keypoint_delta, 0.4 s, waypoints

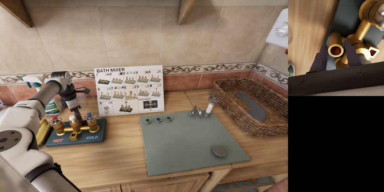R -365 501 489, 0 100 0, 64 0 -77, 35. Base. Head 28 37. Camera 1474, 0 61 80, 100 0 0

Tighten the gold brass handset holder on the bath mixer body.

R500500500515499460485499540 B500500500 E500500
